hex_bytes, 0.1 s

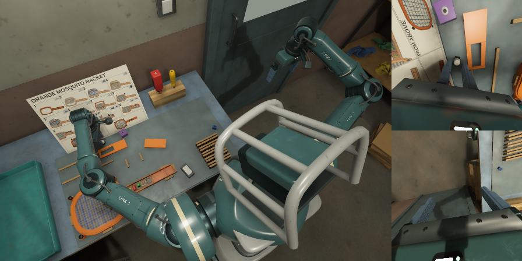R 376 664 611, 0 100 0, -88 0 -48, 110. L -423 930 422, 0 100 0, 9 0 -100, 25. Base. Camera 989, 3 89 46, 100 -3 0

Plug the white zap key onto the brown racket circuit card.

8008008008008008000008028008287FF80081DC63800800800
